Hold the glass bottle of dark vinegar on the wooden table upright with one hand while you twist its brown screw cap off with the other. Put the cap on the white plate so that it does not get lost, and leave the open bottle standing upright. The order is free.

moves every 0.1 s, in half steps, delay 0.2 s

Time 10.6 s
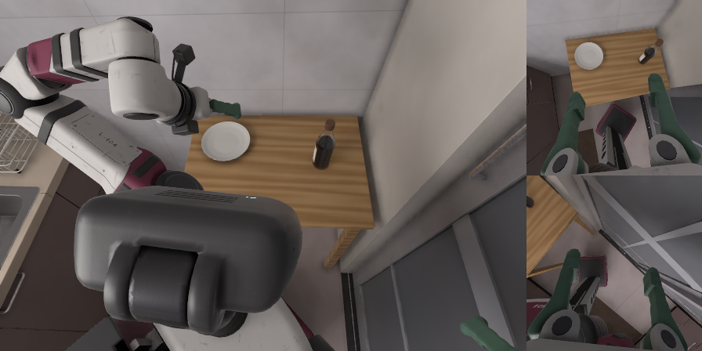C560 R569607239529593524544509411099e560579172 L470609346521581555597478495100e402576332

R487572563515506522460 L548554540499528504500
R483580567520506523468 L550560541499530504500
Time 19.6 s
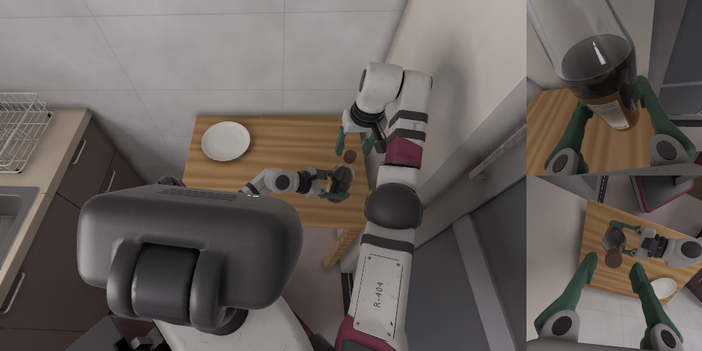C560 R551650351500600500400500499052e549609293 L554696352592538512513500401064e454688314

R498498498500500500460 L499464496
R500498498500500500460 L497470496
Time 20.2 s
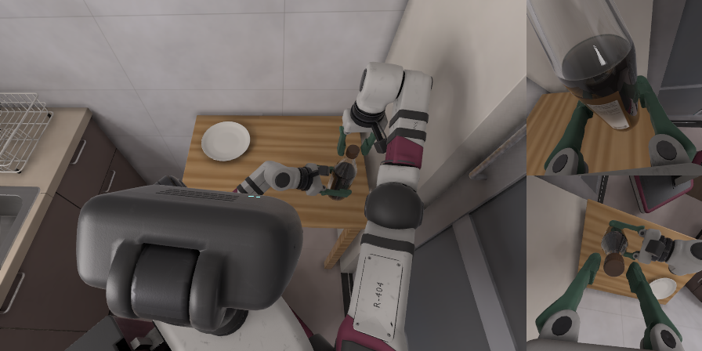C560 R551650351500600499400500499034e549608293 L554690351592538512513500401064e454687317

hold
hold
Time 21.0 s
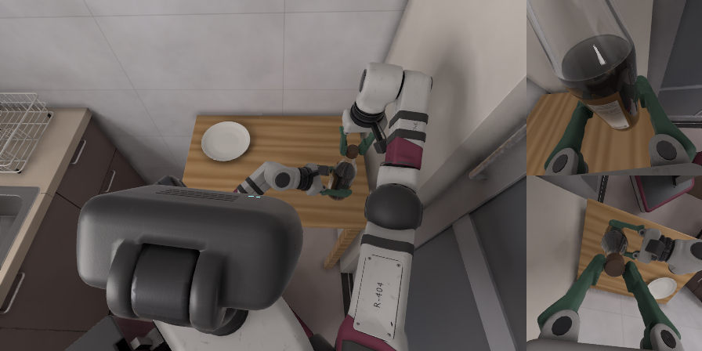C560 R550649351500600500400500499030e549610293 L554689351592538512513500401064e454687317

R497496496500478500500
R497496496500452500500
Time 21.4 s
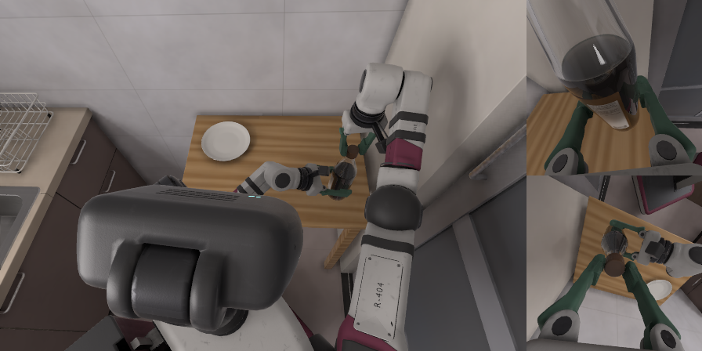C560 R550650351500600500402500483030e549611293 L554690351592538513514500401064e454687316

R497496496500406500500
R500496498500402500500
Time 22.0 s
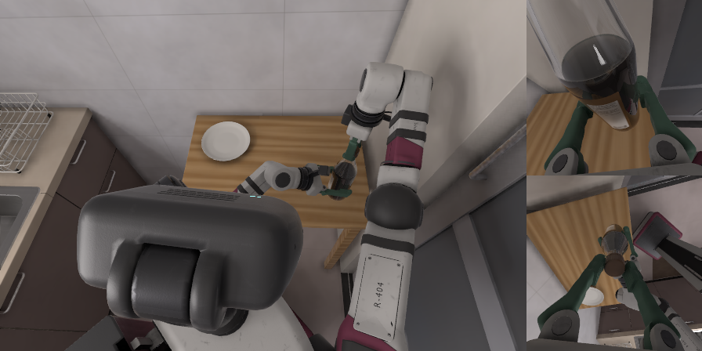C560 R550649351499600499459499409030e549609293 L554690351592538512513500401064e454687317

R500494500502402500500
R500494500502402500500
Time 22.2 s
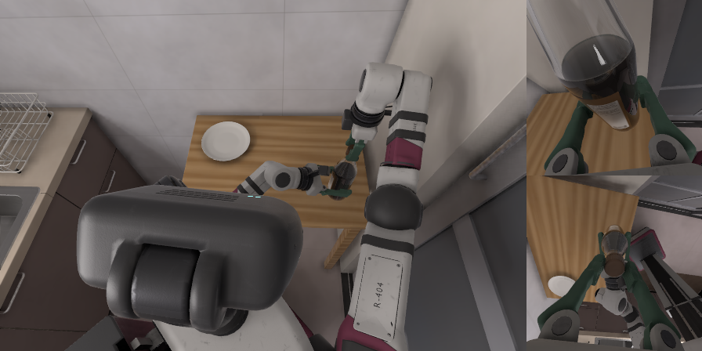C560 R550649351500600499506499400030e549610293 L554690351592538512513500401064e454687317

R498494500502402500500
R498496500502400500500 L498498498502500498500
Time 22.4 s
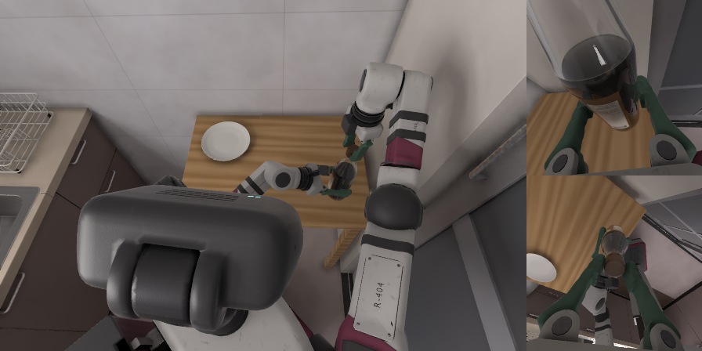C560 R550649351500600499541499409030e549609293 L554690351592538512513499401064e454687317

R498496500502402500500
R498496500502402500500
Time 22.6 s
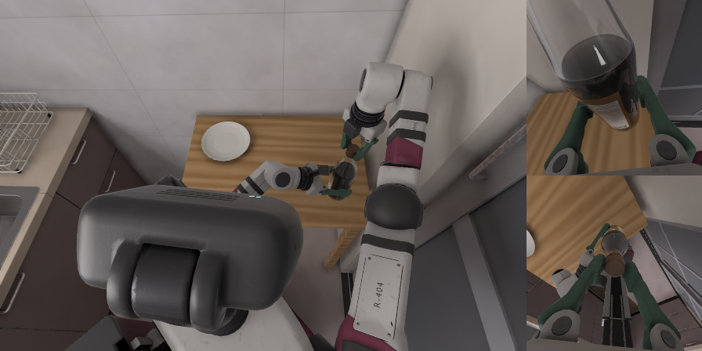C560 R550649351500600499572499431030e549609293 L554690351592538512513499401064e454687317

R498494500502402502500
R498496498502400502500
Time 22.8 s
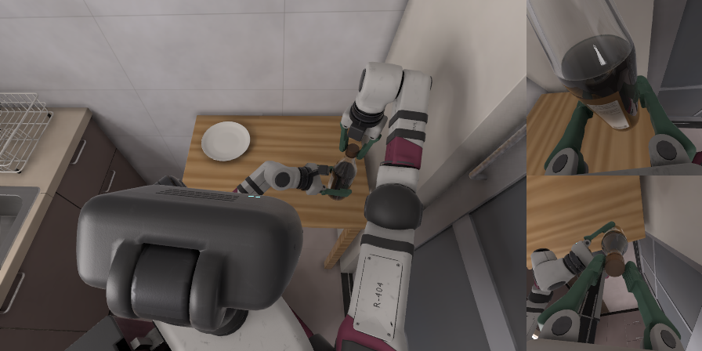C560 R550649351500600499592499462030e549609293 L554690351592538512514499401064e454687317

R498494498502400500500
R498496498500402500500 L499498496
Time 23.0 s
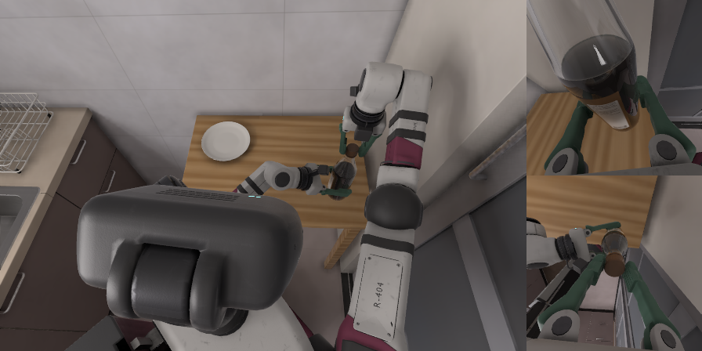C560 R550649351500600500600500499030e549610293 L554690351592537512514498401064e453687317

R498496500500402500500
R498496500502402500500
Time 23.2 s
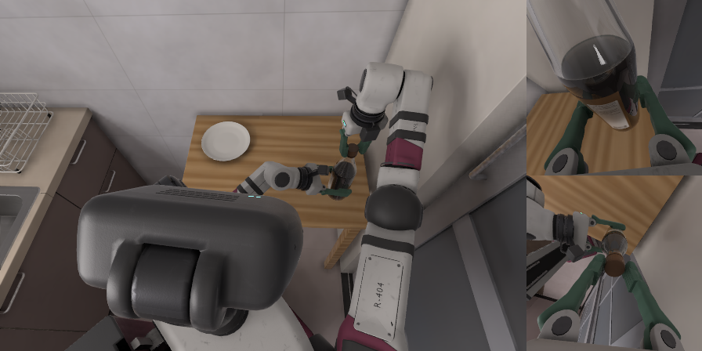C560 R550649351500600500593500536030e549610293 L554690351592537512514498401064e453687317

R498494498502402500500
R498496500502400500500
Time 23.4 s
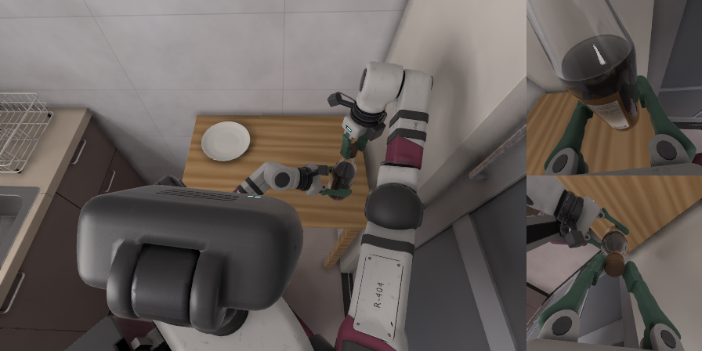C560 R550649351500600500574500568030e549609293 L554690351592537512514499401064e453687316

R498496500502400500500
R498494500502402500500
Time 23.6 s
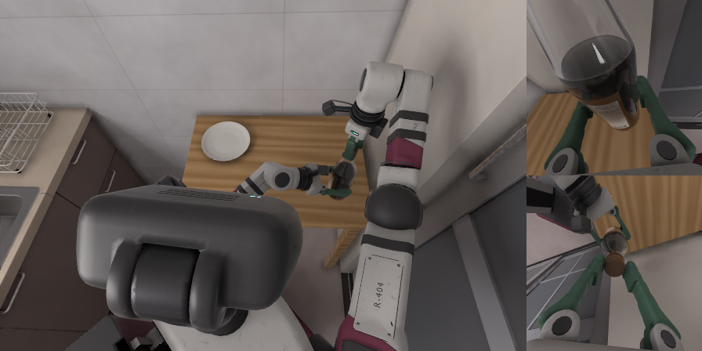C560 R550649351500600499543501590030e549609293 L554690351592537512514499401064e453687316

R498494500502402500500
R498494500502404500500
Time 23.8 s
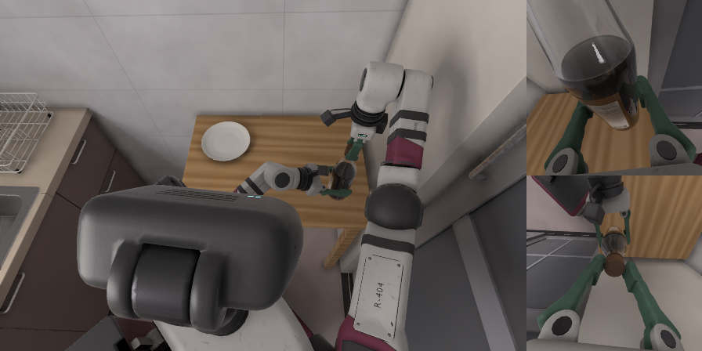C560 R550649351500600499507501600030e549609293 L554690351592537512514500401064e453687316

R498496498500416500500
R498498498500434500500
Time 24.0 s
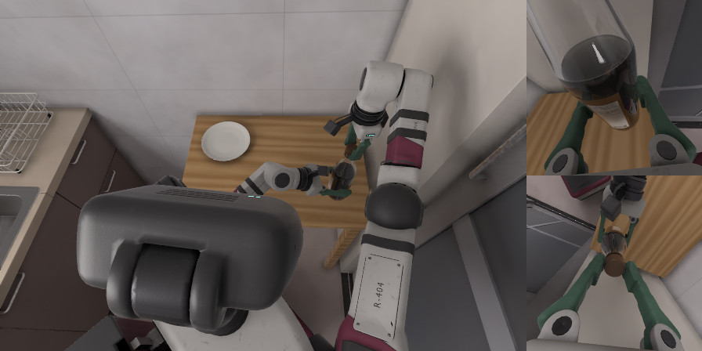C560 R550648351500600500470500596030e549609293 L554690351592538512513499401064e453687316

R498494498500462500500
R497492496
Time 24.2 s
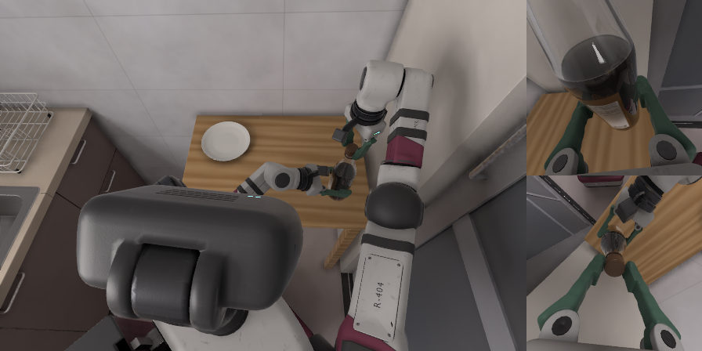C560 R550648351500600500447500585030e549608293 L554690351592537512513500401064e454687316

R497492496500498500500
hold
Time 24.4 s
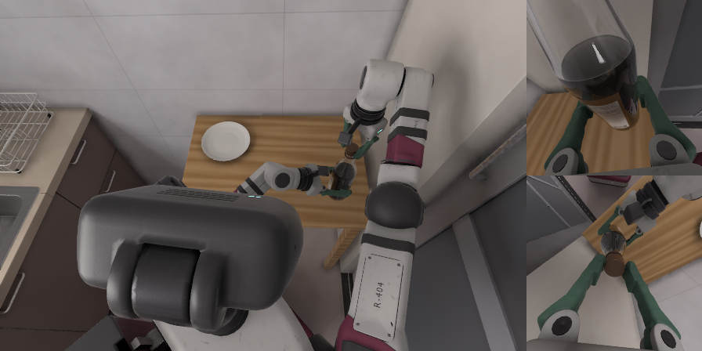C560 R550647351500600500442500581030e549608293 L554690351592537512513500401064e454687316

R500498498
hold
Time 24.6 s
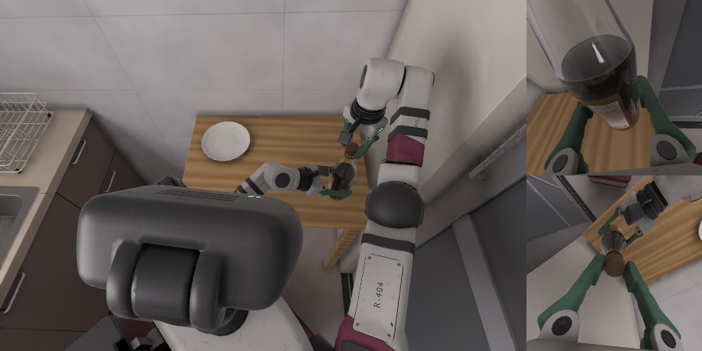C560 R550647351500600500442500581030e549607293 L554690351592537512513500401064e454687316

hold
R498496498 L498504498
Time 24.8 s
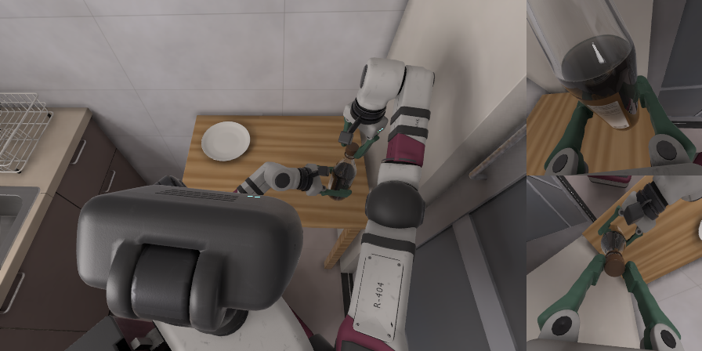C560 R550647351500600500442500581030e548607293 L554690351592537512513500401064e454687316

R498494498 L498514498
R499492496 L498520498
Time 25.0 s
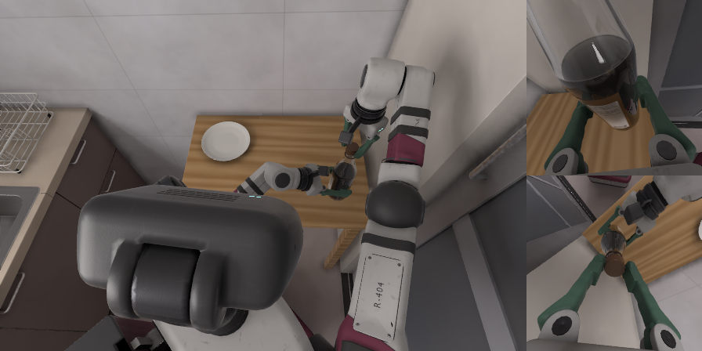C560 R550647351500600500442500581030e548607293 L554691351592537512513500401064e454688316

R499492496500504500500 L498520502
R500494498500524500500 L496522517
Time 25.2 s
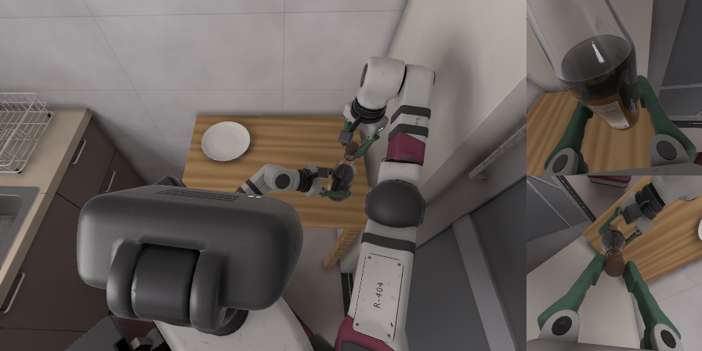C560 R550646351500600500442500581030e548606293 L554693351592537512513500401064e454688315

R498498498500550500500 L495522535
R498498500500574500500 L492524556
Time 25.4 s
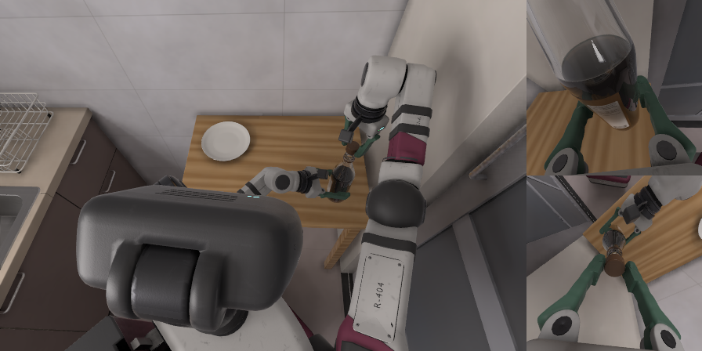C560 R550645351500600500448500586030e548605293 L554696353592537512513500401064e453688315

R498506500500586502500 L488524572
R493536507503568506500 L486520585
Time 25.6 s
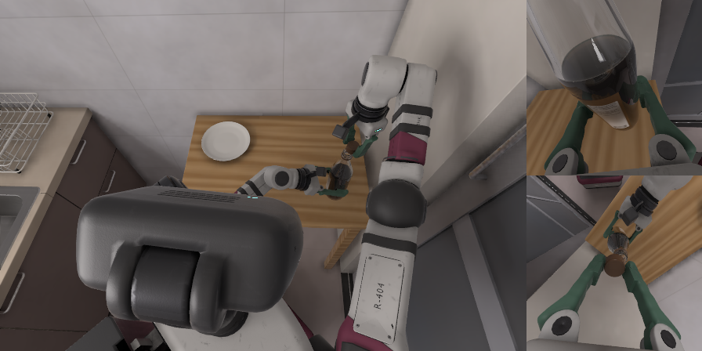C560 R550646351500600500466500594030e548605293 L554698357592537512513500401064e453687317

R486572516506544511500 L487522589
R485586520506532513500 L489524591
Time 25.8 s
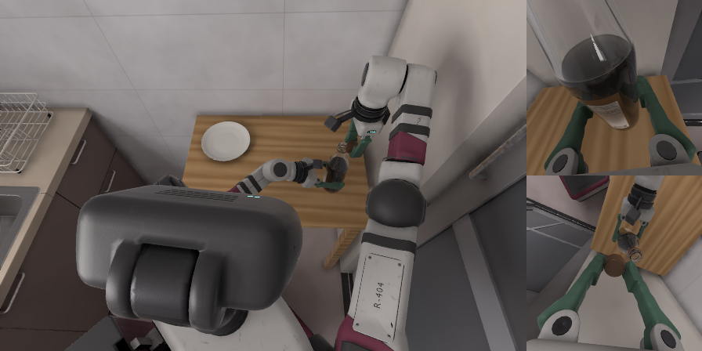C560 R550649352498600501501499600030e549608293 L552702368592537512513499401064e454684326

R485588520508532513500 L488526587
R482586519510532513500 L488524574
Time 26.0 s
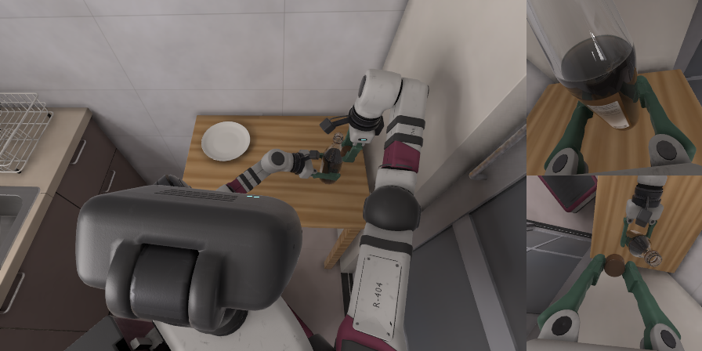C560 R548659354493600503514498599030e549613293 L551705378592537511513499401064e456682332

R482586517510532515500 L490524558502496502500
R484584516510532513500 L494522539
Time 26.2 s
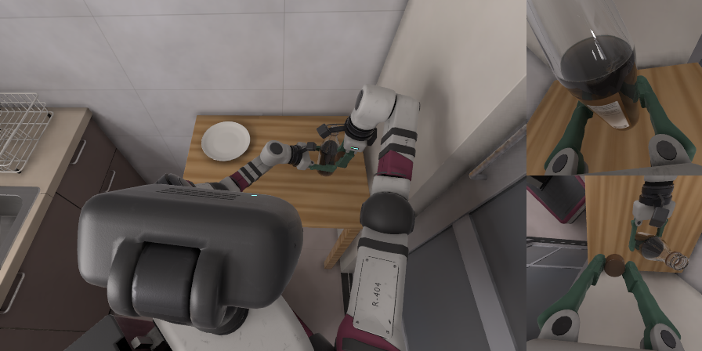C560 R546669357489599507527496596030e549621292 L550708387592537512513499401064e459679337

R488582514512530512500 L497518523
R488580512514530512500 L497514508
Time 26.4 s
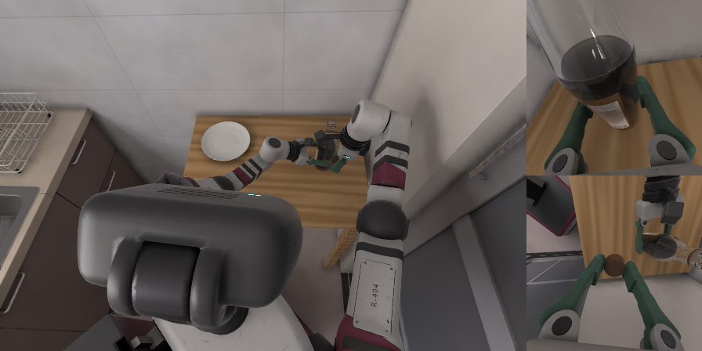C560 R545679359485598512539495592030e548626291 L549711392592537513514500401064e462677339

R490580512514532512500 L500512502500500500535
R493576509514532512500 L500504500
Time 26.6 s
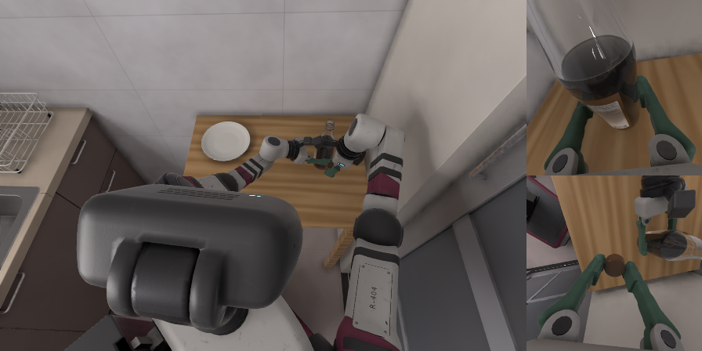C560 R543688360482597519549493587030e548635289 L549714394592538513514500401064e464676340

R495574509514530512500 L498502498
R501570506516530512500
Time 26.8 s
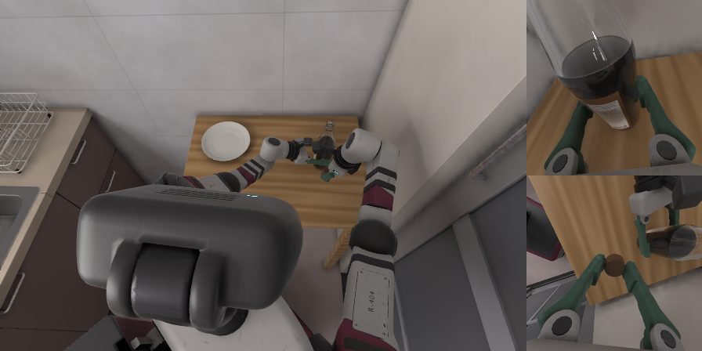C560 R542696361480595525560491579030e548641287 L549714394592537513514500401065e465675340

R507566505518530512500
R512560500518528514500 L500502498
